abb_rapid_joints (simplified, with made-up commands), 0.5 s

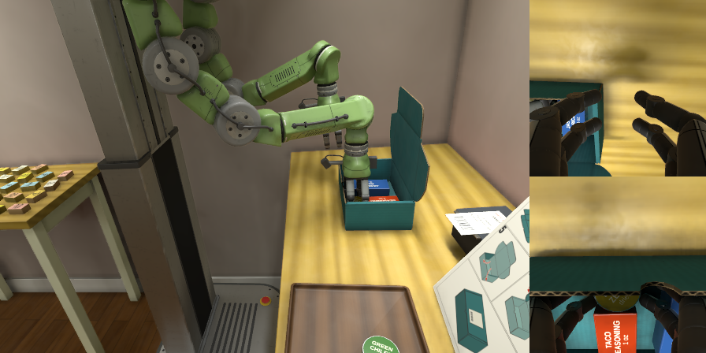R joints -25 5 22 61 145 108 81, 471 -17 21, 0 -1 -100, 0 100 -1, 50, tips 19 -33 146, 18 33 146, -18 34 146, -18 -33 147. L joints -5 -14 26 102 125 140 41, 422 170 135, 8 0 -100, 0 100 0, 36, tips 18 26 147, 18 -26 146, -18 -26 146, -18 26 147. Torso joints 811. Base. Camera 366 -829 521, -15 88 -44, 99 12 -10
T_ROB_R: MoveAbsJ [-25.1,5.3,22.5,60.8,145.1,107.7,80.5], v10, fine, tool0;
T_ROB_R: g_MoveTo 50.1;
T_ROB_R: Set_thumb [18.7,-33.2,146.4];
T_ROB_R: Set_index [18.4,32.9,146.2];
T_ROB_R: Set_middle [-18.4,33.5,146.4];
T_ROB_R: Set_ring [-18.4,-32.9,146.6];
T_ROB_L: MoveAbsJ [-5.1,-14.3,25.7,102.5,125.5,140.1,40.9], v10, fine, tool0;
T_ROB_L: g_MoveTo 36.2;
T_ROB_L: Set_thumb [18.3,26.1,146.7];
T_ROB_L: Set_index [18.4,-26.1,146.5];
T_ROB_L: Set_middle [-18.4,-26.5,146.2];
T_ROB_L: Set_ring [-18.4,26.1,146.8];
Set_torso [810.5];
Set_base [0.0,0.0,0.0];

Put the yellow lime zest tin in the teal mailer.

T_ROB_R: MoveAbsJ [-25.1,1.9,28.7,64.9,139.8,117.8,75.1], v100, fine, tool0;
T_ROB_R: g_MoveTo 50.3;
T_ROB_R: Set_thumb [18.7,-32.7,146.4];
T_ROB_R: Set_index [18.4,33.3,146.2];
T_ROB_R: Set_middle [-18.4,37.0,146.5];
T_ROB_R: Set_ring [-18.4,-32.7,146.7];
T_ROB_L: MoveAbsJ [-5.1,-14.4,25.7,102.6,125.5,140.1,40.9], v10, fine, tool0;
T_ROB_L: g_MoveTo 36.1;
T_ROB_L: Set_thumb [18.3,26.1,146.6];
T_ROB_L: Set_index [18.4,-26.0,146.5];
T_ROB_L: Set_middle [-18.4,-26.6,146.2];
T_ROB_L: Set_ring [-18.4,26.2,146.8];
Set_base [0.1,0.0,0.0];
